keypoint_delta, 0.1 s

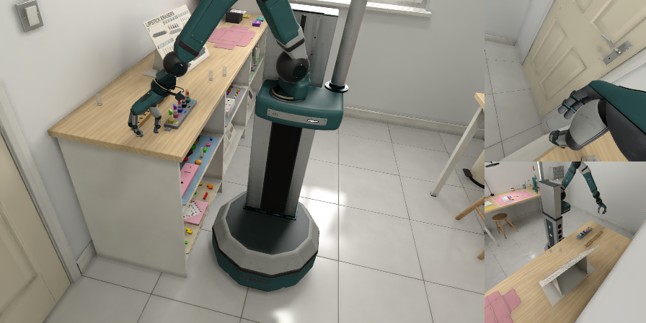R -270 601 903, 3 100 0, -94 3 -33, 33, tips 15 23 125, 24 70 125, 7 71 125. Base. Camera 1526, 4 62 79, 100 -6 0

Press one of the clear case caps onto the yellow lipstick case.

R465509565501500493489499504t500500500i500500500m500500500 B500500500
